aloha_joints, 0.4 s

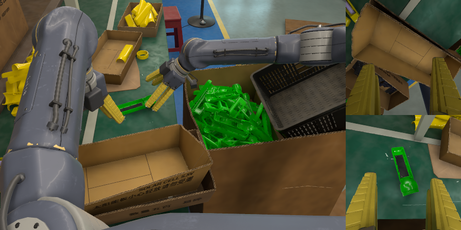R joints 57 16 -64 55 72 -48 -1, 838 -68 819, 54 41 -74, 68 -72 10, 105. L joints 72 37 -66 84 119 -126 91, 668 273 992, 0 0 -100, 6 -100 0, 110. Camera 248 485 1453, 49 -56 -67, -76 -65 0
[1.261, 0.645, -1.159, 1.473, 2.073, -2.196, 1.583, 1.00, 0.997, 0.275, -1.122, 0.956, 1.249, -0.833, -0.022, 0.95]

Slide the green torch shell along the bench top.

[1.261, 0.645, -1.159, 1.473, 2.073, -2.196, 1.583, 1.00, 1.000, 0.246, -1.119, 0.897, 1.259, -0.809, -0.066, 0.95]
